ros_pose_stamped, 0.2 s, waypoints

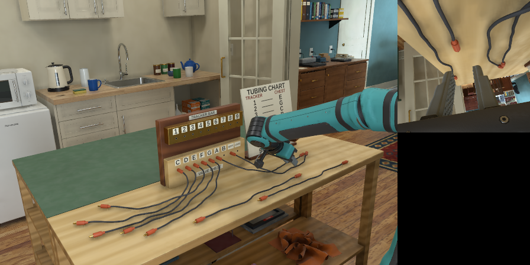R 129 -479 75, -63 -39 -67, 51 -86 1, 26. Base. Camera 610 638 568, -13 -95 -30, -99 14 -4
pose: {position: {x: 0.1287, y: -0.4794, z: 0.0751}, orientation: {x: 0.881, y: 0.241, z: -0.390, w: 0.112}}
gripper: {position: 0.0257}
base: {forward: 0.0000, left: 0.0000, turn_left: 0.000}

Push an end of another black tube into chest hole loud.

pose: {position: {x: 0.1240, y: -0.4786, z: 0.0609}, orientation: {x: 0.887, y: 0.223, z: -0.393, w: 0.099}}
base: {forward: 0.0000, left: -0.0009, turn_left: 0.000}
